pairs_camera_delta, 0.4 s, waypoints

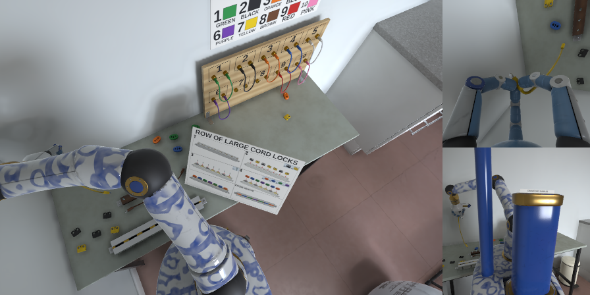R -505 46 732, -15 -11 98, -29 96 7, 6, tips 0 -9 130, 12 6 132, -11 4 133. Base. Camera 1016, 4 -41 -91

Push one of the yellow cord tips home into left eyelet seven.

position x=-7 y=-51 z=-155 rotation rx=+10.9 ry=-5.3 rz=-19.2 grip=-6 thumb thumb_x=+0 thumb_y=-1 thumb_z=+1 index index_x=-11 index_y=-2 index_z=-7 middle middle_x=+10 middle_y=-2 middle_z=-7 | base forward=+0 left=+0 turn_left=+0.0
